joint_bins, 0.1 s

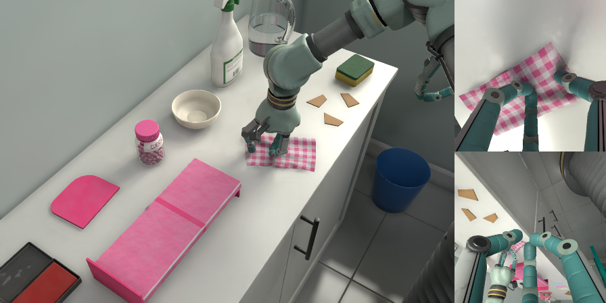R joints 99 7 -85 98 -108 91 80, 427 118 968, 0 31 -95, -97 25 8, 8, tips 0 -21 147, 7 3 146, -7 3 146. L joints 112 -5 132 99 55 55 -21, 469 421 814, 2 4 -100, 31 95 5, 22, tips 0 45 146, 6 -2 145, -6 -2 145. Torso joints 279. Camera -219 665 1593, 66 -13 -74, -19 -98 0

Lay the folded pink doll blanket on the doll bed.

128 128 128 128 128 128 128 11 128 128 128 128 128 128 128 128 128 128 128 128 128 128 128 128 24 128 128 128 128 128 128 128 128 128 128
